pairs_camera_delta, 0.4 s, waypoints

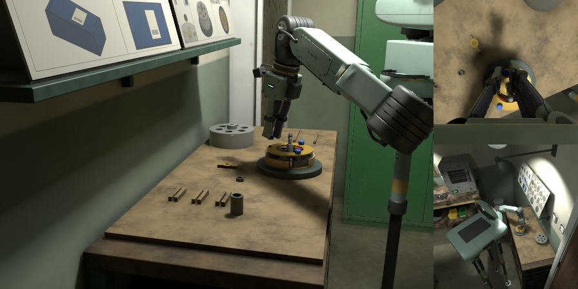R 133 -36 1165, -17 89 42, 68 -20 70, 14. Camera 1244, -1 -96 -27

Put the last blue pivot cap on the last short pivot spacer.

position x=-2 y=+6 z=-13 rotation rx=-0.4 ry=+0.0 rz=+0.0 grip=-6
